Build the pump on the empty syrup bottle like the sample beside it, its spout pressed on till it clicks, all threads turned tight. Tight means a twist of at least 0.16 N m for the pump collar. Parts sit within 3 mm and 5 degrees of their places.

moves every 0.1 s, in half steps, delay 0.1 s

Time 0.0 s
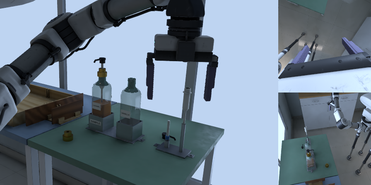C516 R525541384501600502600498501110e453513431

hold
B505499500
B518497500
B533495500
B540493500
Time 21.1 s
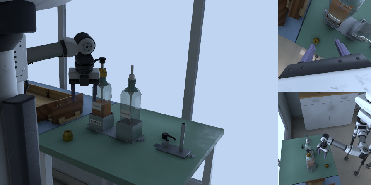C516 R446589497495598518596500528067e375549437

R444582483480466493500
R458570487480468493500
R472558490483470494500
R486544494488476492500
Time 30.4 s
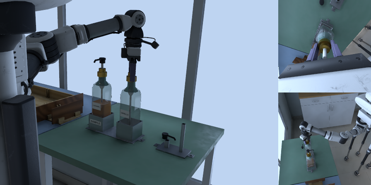C516 R497562508500600500483500401040e429527454

R499504501499618501500
R497504500500618500500
R497504500500616500500
R499504501499616501500e497488494
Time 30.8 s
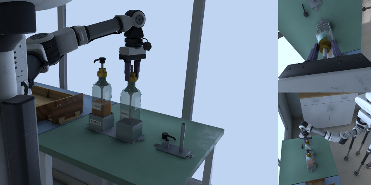C516 R497562508500600500417500444040e429528455

R500504500499618501500
R499504501499618501500
R499504501500618500500
R499504501501616501500
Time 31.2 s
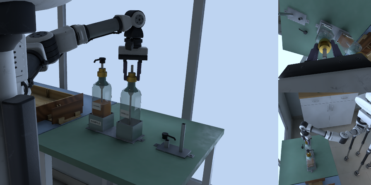C516 R497562508500600499402500522040e429527454

R500504500501610501510
R500504500500572503500
R499502501499530501500
hold
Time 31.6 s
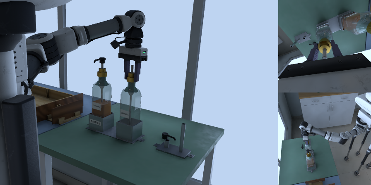C516 R497562508499600499426500568040e429528455

R499502501500500500500
hold
R500500500501492501500
R500500500501454501500
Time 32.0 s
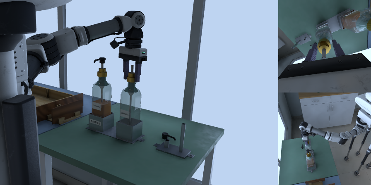C516 R497562508499600499426500567050e429528455

R500500500500412500500
R500500500500386500500
R500500500500380500500
R501500499500378500500
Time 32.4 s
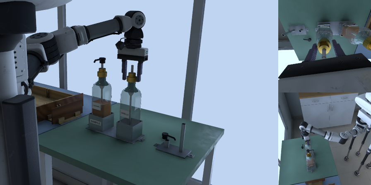C516 R497563508499600499400499504050e429527454

R500500500500378500500
R500500500500380500500
R500500500501380501500
R500500500500380500500
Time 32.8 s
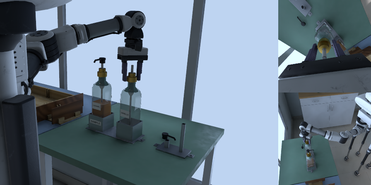C516 R497563508499600499423499437050e429525454

R500500500500380500500
R500500500501380499500
R501498499503380500500
R500500500500378500500
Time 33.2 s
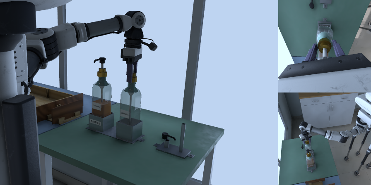C516 R497563508499600499495499400050e428523453

R500500500500378500500
R500500500500380500500
R500498500501380501500
R500500500500380500500
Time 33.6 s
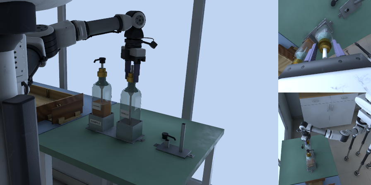C516 R497563508499600499570500429050e429521452

R500500500500388500500
R500500500500426500500
R500500500500468500500
hold
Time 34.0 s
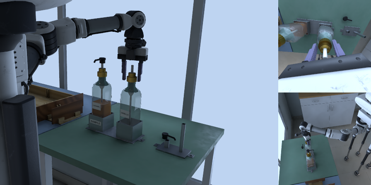C516 R497562508499600499599501485050e429519452

R500500500500500500477
hold
hold
hold
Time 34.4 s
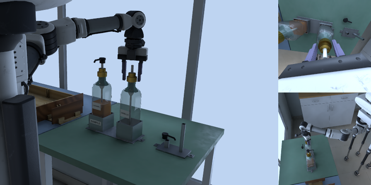C516 R497562508499600499599501485040e429519452

R500500500500508500500
R500500500500546500500
R500500500500588500500
R500502500500614500500
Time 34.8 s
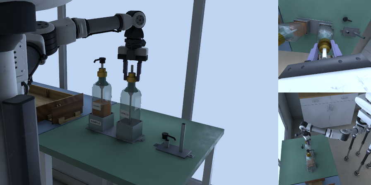C516 R497563508499600499591501458040e429520452

R500502500500620500500
R499502501499622499500
R499502501499622499500
R500502500500620500500
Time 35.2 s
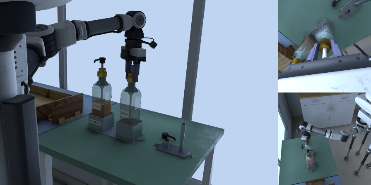C516 R497563508499600500539500408040e429523453

R500502500500620500500
R500502500499620501500
R500502500497620500500
R499502499499622501500
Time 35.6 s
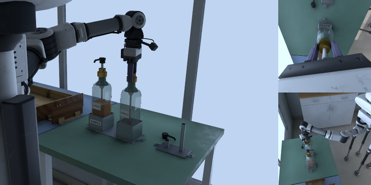C516 R497563508499600500450500413040e428525454

R499502499499622501500
R499502499499620501500
R499502501499620501500
R499502501499620501500
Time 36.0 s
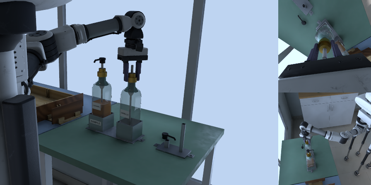C516 R497563508500600500402500479040e428527454

R497502500499622501500
R499502499500622503500
R499502499500614503500
R500502500500574503500
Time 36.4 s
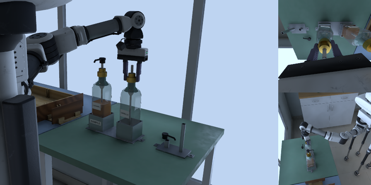C516 R497563508500600499413500549040e429528455

hold
R499500501501506501500
hold
hold
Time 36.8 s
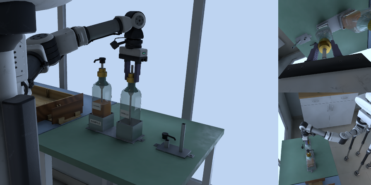C516 R497563508500600499426500568040e429528455

R497500500501500501510
hold
hold
hold
hold
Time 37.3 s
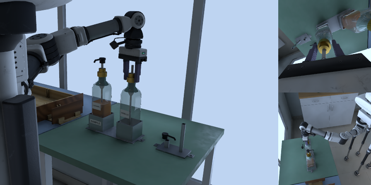C516 R497563508500600499426500568050e428528455

R503500500
R503500500500476500500
R500500500500434500500
R500500500500398500500
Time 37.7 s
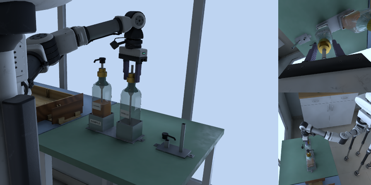C516 R497563508499600500415500553050e429528454

R500500500500386500500
R500500500500384500500
R500500500500384500500
R500500500500384500500
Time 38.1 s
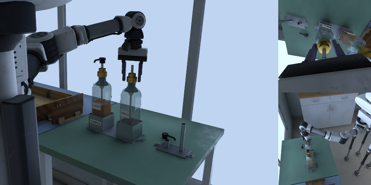C516 R497563508499600499403499477050e429526454

R500500500500384500500
R500500500500384500500
R500500500500384500500
R500500500500384500500
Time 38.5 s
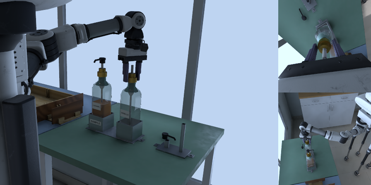C516 R497563508499600499449499414050e429525454

R500500500501384499500
R500500500501384501500
R500500500501384501500
R501498499500384500500
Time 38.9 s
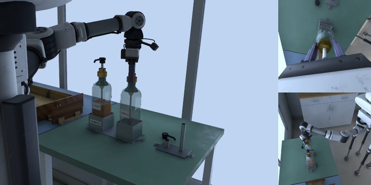C516 R497563508499600499526500403050e429523453

R500500500501384499500
R500500500500384500500
R500500500500384500500
R500500500500384500500
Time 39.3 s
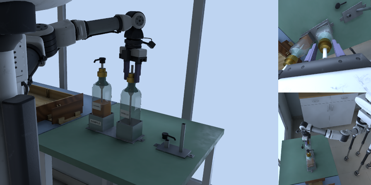C516 R497563508499600499582500443050e429520452

R500498500500384500500
R500500500500384500500
R500500500501384501500
R500500500501408501500
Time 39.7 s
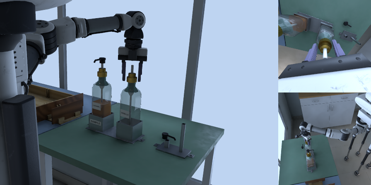C516 R497563508499600499598501519050e429518451

R501498499500450500500
hold
R500502500
R499502501500502500477
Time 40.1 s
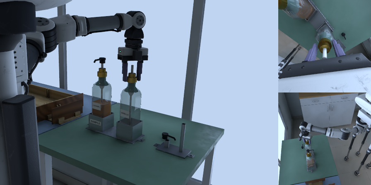C516 R497563508499600499587501549050e429517451

hold
R500500500
hold
hold
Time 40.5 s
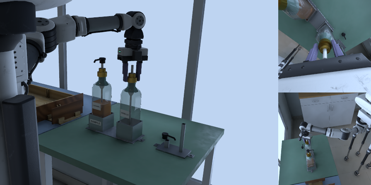C516 R497563508499600499587501549040e429517451

hold
R500500500500524500500
R500500500500568500500
R500500500500602500500
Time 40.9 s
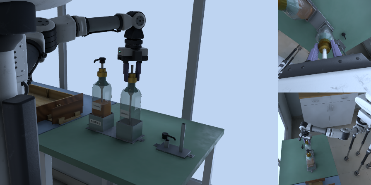C516 R497563508499600499592501539039e429518451

R500500500500616500500
R500500500500618500500
R500500500500620500500
R500500500499620499500
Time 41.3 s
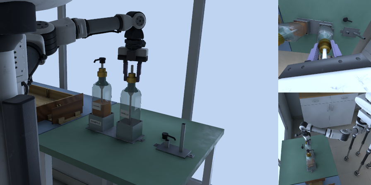C516 R497563508499600500593501462039e428520452

R500500500499620499500
R499500499499620501500
R499500499499618501500
R499500499499618501500
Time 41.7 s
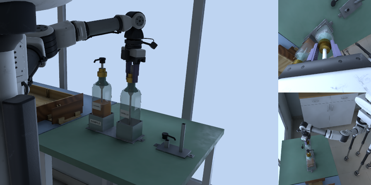C516 R497563508499600500535500406039e428523453

R497500500497618500500
R497500500499620501500
R499500499499620501500
R499500499499602501500
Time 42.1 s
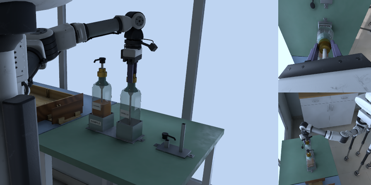C516 R497563508500600500447500415039e428525454

R499500501499570501500
R499500501499546501500
R499500499499536501500
R499500499499534501500
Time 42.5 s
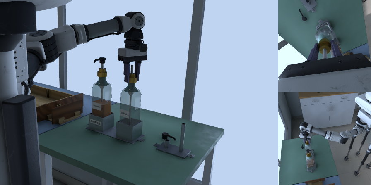C516 R497563508500600500418500443039e428526454

R499500499499534501500
R499500499499534501500
R499500499500534503500
R499500499500534503500
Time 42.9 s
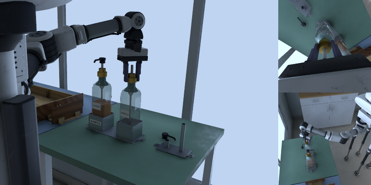C516 R497563508500600500407500463039e428527454

R499500501499534501500
R499500501499534501500
R497500500500534503500
R499500499500536503500
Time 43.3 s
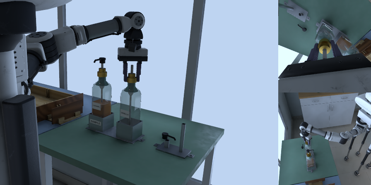C516 R497563508500600499401500483039e428527454

R499500499500534503500
R500500500500534503500
R499500499500534503500
R497500500500534503500
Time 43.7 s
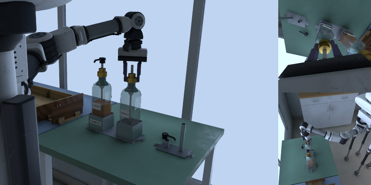C516 R497563508500600500400500507039e428528454

R497500500500534503500
R499500501500536503500
R500500500500498500500
hold
